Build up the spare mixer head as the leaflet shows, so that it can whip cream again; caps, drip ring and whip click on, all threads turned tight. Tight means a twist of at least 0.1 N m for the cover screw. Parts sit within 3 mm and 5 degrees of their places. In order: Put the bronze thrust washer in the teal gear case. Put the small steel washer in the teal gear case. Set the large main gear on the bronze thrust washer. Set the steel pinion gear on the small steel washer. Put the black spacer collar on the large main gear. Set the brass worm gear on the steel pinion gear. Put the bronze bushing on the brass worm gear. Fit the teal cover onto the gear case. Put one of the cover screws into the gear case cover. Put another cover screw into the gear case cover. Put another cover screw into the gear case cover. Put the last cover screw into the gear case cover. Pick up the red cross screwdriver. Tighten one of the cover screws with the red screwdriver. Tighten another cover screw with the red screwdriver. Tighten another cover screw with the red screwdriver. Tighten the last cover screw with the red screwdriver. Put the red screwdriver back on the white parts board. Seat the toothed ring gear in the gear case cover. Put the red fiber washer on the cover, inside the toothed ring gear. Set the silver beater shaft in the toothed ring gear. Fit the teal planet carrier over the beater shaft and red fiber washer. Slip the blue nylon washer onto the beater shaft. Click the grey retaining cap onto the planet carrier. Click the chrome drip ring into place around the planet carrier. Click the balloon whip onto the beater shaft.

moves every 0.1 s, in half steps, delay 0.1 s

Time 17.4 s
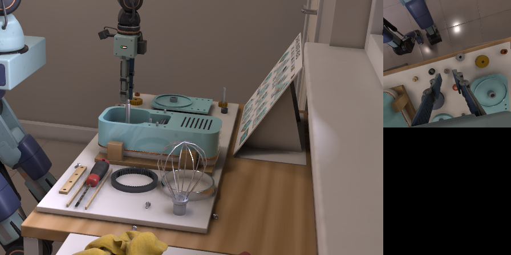C521 R460641683500600500515500599035e424493671

R500534500
R500532500
R500526498
R500520500
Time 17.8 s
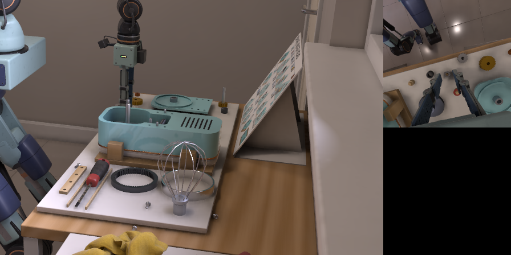C521 R460648682500600500515500599035e430497673

R500510500
hold
hold
R498500500500498500479
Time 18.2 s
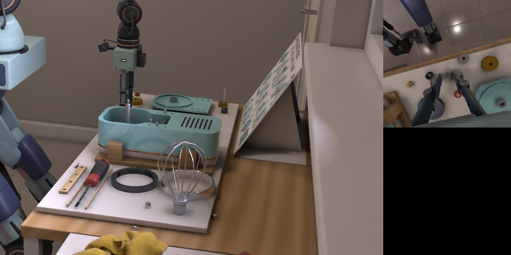C521 R460650682500600500515500599035e432499673

hold
R500500500
hold
hold
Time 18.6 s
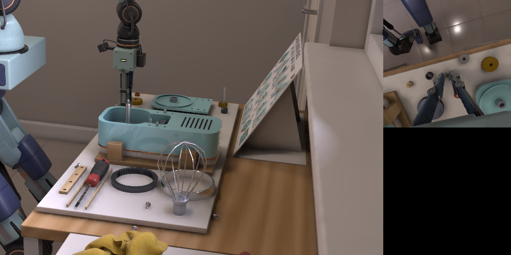C521 R460650682500600500514500599019e432499673

hold
R500500500500500500494
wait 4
R503480495
R505460485
R515452456
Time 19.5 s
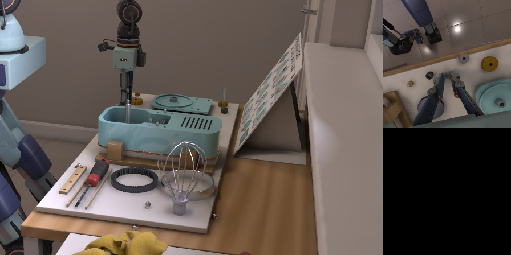C521 R460649682500600501514500599019e431498672

R523456429
R527458412
R528456406
R529452403
